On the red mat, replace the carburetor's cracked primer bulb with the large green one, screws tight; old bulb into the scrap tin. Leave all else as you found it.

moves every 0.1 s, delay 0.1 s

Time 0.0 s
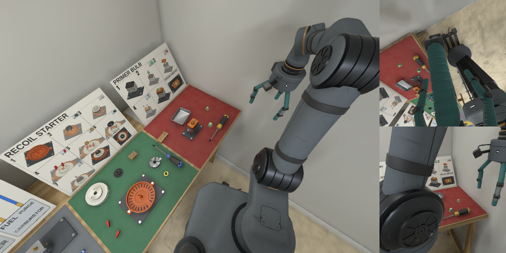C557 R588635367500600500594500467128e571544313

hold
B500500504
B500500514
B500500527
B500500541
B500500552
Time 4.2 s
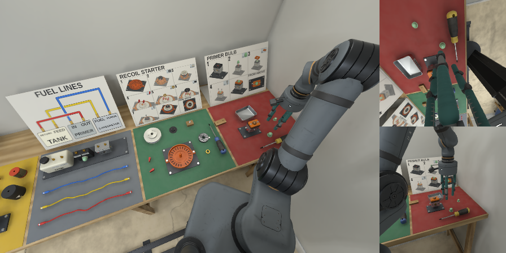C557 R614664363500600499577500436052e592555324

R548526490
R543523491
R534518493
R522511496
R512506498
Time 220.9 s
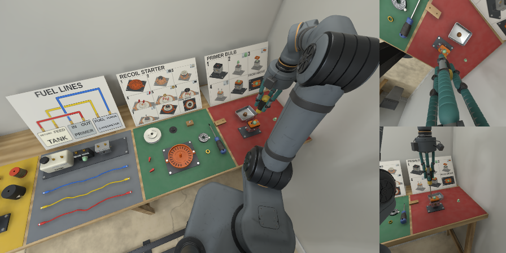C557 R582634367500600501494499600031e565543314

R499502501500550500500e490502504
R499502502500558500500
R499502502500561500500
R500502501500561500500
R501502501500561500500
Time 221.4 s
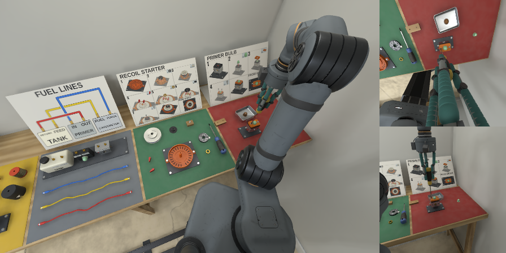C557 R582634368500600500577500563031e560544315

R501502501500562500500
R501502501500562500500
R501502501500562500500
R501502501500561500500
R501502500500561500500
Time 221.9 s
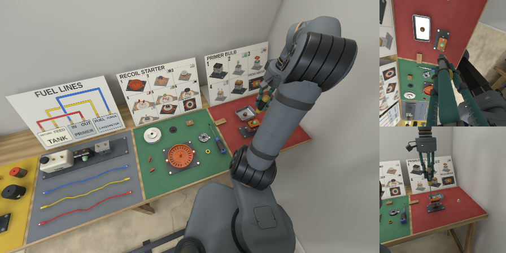C557 R582634368500600500591500458031e558546317

R501502500500561500500
R501502500500562500500
R501502499500562500500
R501502499500561499500
R500502499499561499500
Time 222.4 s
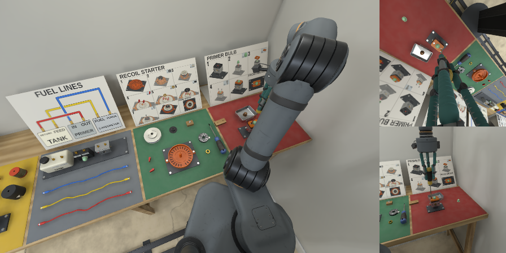C557 R583634368500600500502500400031e556547317

R500502499499562500500
R500502499500561500500
R500502499500561500500
R499502499499557500500e493507501
R499502499499549500500
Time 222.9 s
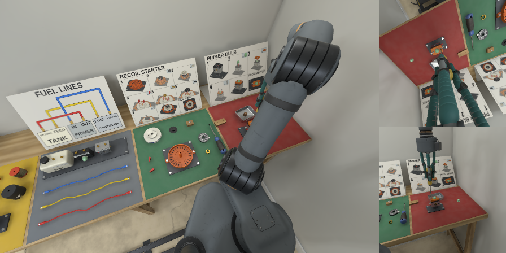C557 R583634367499600500412499453031e554549318

R499502499499530499500
hold
R500502500500503500500
hold
hold
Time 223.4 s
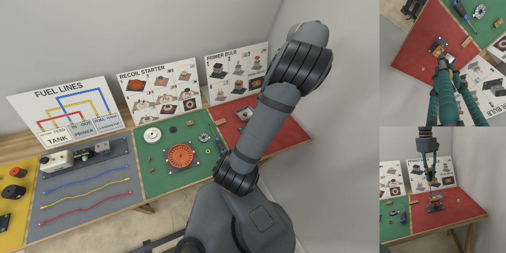C557 R582634367500600500403500477031e553549318

R500498500
R500494500500497500500
R501494500500481501500
R501496500500462500500
R501499501500449500500
R500500501500443500500
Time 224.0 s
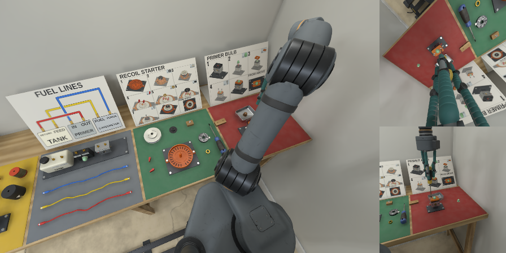C557 R583632367500600500419500442031e554548317

R500500501500441501500
R500499501500440501500
R500500501500440501500
R499500501501441500500
R499500501501440500500
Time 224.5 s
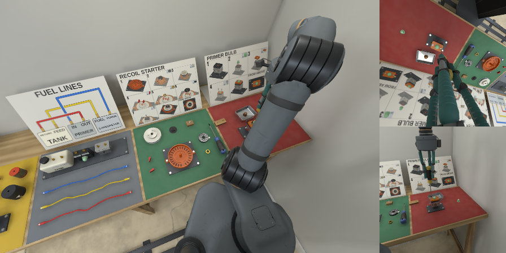C557 R582632368500600500515500401031e556546317

R499499500500440500500
R499499500500440501500
R499500500500440501500
R499500500500440501500
R499500500500440500500
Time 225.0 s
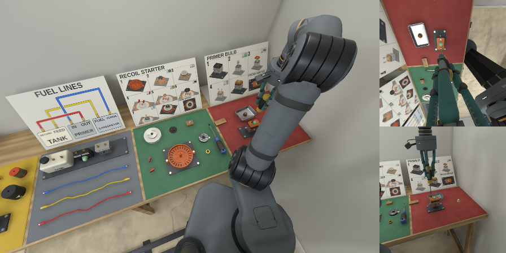C557 R582632368500600500596500471031e559545315

R499500500500440500500e502499499
R499500499500441500500
R499500499500441500500
R500499499500440500500
R501500498500439501500
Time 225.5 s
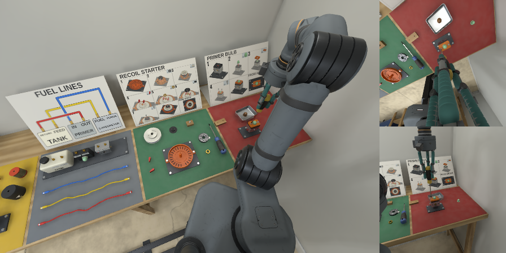C557 R582632368500600500568500573031e562544314

R500501498500441501500
R500505499500445500500
R500508499500457500500
R500506500500492500500
R500503501500529500500
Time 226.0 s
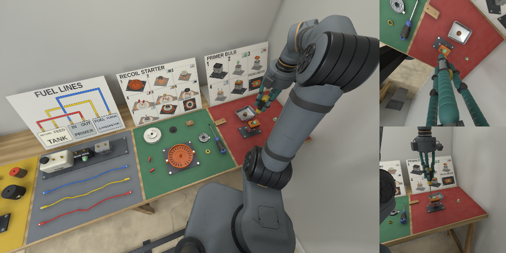C557 R582634367500600500483500599031e565543314

R499502501500550500500
R499502502500558500500
R500502502500560500500
R500502502500561500500e490503505
R501502501500561500500
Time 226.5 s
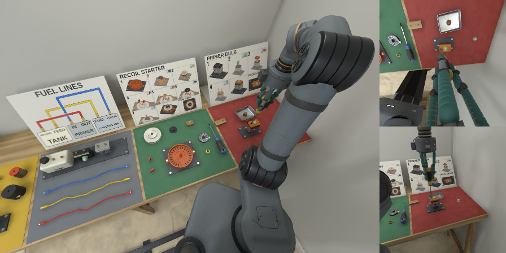C557 R582634368500600500570500572031e561544316

R500502501500562500500
R501502501500562500500
R501502501500562500500
R501502500500561500500
R501502500500561500500
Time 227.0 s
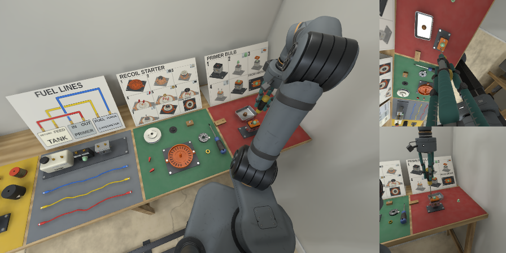C557 R582634368500600500595500468031e558545317

R501502500500561500500
R501502500500562500500
R501502499500561500500
R501502499499562500500
R500502499499562500500
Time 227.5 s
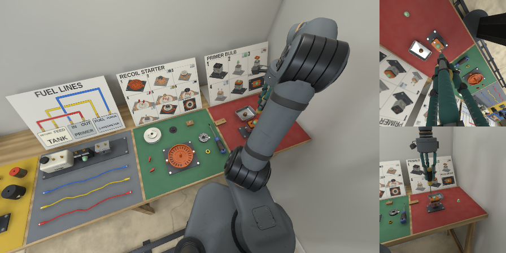C557 R583634368500600500513500401031e557547318

R500502499499561499500
R499502499500561499500
R499502499500561500500
R500502499499557500500
R500502500499548500500
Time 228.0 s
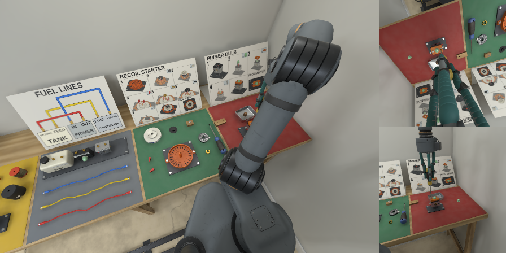C557 R583634367500600500417500444031e555548318

R499502499500530500500
R499502499500512500500
hold
hold
R500498500
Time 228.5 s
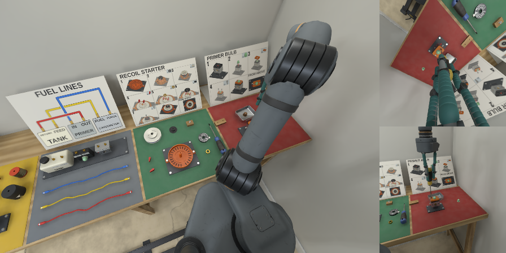C557 R582634367500600500403500477031e554548318

R500494500500497500500
R500494500500480500500
R500496500500462500500e500500501
R500499501500449500500
R501500501500443500500
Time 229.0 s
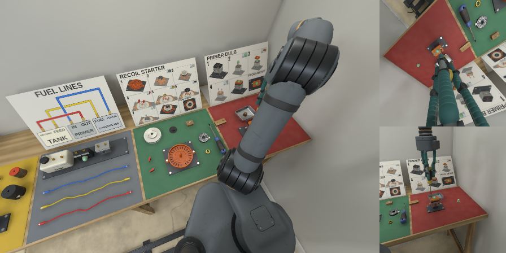C557 R582632367500600500419500442031e554548317

R501500501500441500500
R501500501500441501500
R500499501500440501500
R499500501500440501500
R499500501500440501500
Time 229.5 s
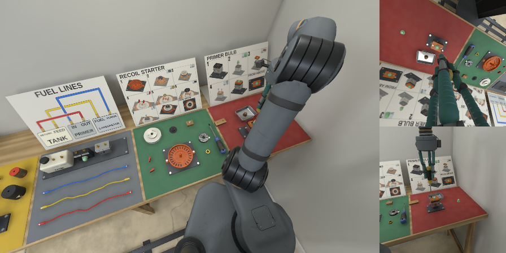C557 R583632368500600500516500401031e556546317

R499500500501440501500
R499499500501441501500
R499500500500441500500
R499500500500440500500
R499500500500440500500e503499498
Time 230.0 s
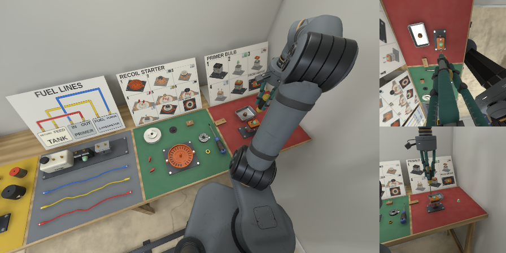C557 R582632368500600500598500482031e559545316

R499500499500440501500
R499499499500440500500
R500499499500440500500
R500500499500440500500
R500500499500440501500
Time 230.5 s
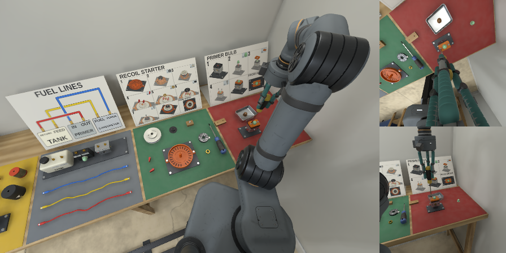C557 R582632368500600500568500574031e562544314

R500500499500441501500
R500505499500445501500
R500509499500456500500e502500501
R500506500500492500500
R499503500500529500500
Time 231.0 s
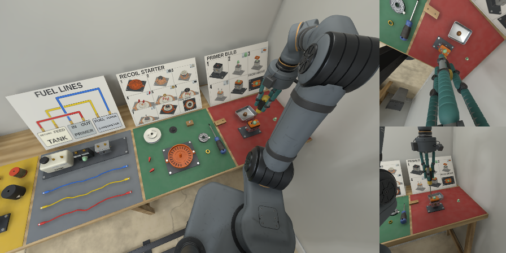C557 R581634367499600500483500598031e564544314

R499502501500550500500
R500502501500558500500
R500502502499560500500
R500502502500561500500
R500502501500561500500
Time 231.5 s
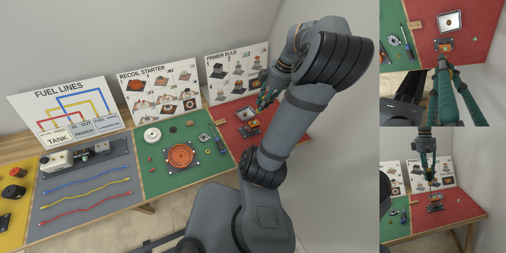C557 R582634368500600500570500571031e562544315

R501502501500561500500
R501502501500562500500
R501502501500561500500
R501502500500561500500
R501502500500561500500
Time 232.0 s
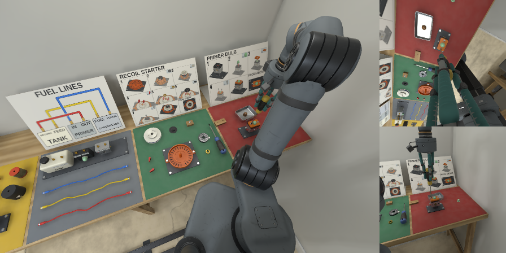C557 R582634368500600500595500468031e559545317

R501502500500562500500
R501502500500562500500e492505503
R501502499500561500500
R500502499499561499500
R500502499499561499500
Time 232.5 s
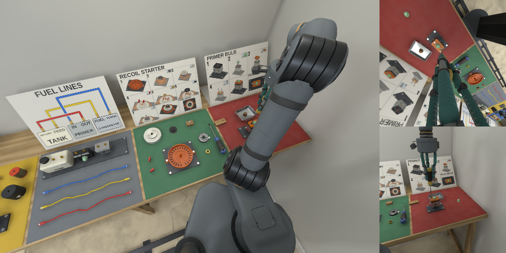C557 R583634368500600500513500401031e556547318

R500502499500562500500
R500502498500562500500
R499502499499561500500
R499502500499556500500
R499502500499549500500
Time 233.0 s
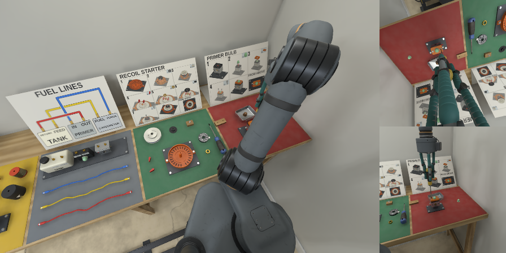C557 R583634367500600500412500453031e554548318

R499502499500530500500
hold
hold
hold
R500498500
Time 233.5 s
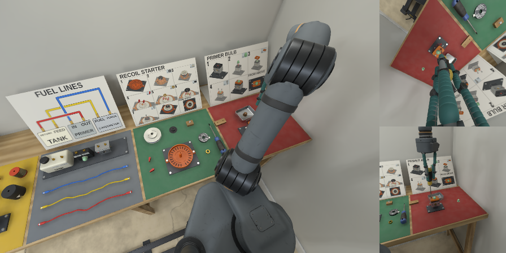C557 R582634367500600500403500477031e554549318

R500494500500498500500
R500494500500481500500
R501496500500462500500
R501499501500449500500
R501500501500443501500
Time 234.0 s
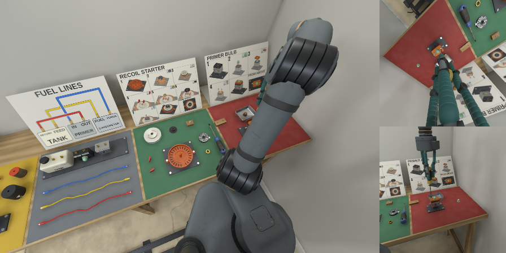C557 R583632367500600500418500442031e554547317

R500500501500440501500
R500499501500440500500
R500499501501440500500
R500500501500440501500
R499500501500441501500e502499500
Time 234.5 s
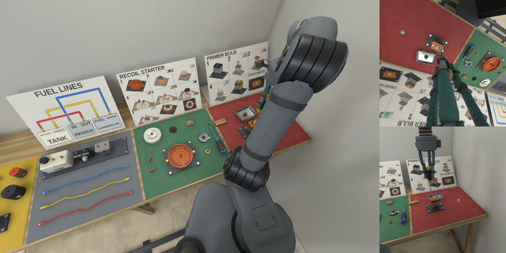C557 R583632368500600500516500401031e557546317

R499500501500441501500
R498500501500440500500
R499500500500440500500
R500500500500440501500
R499500500500441501500
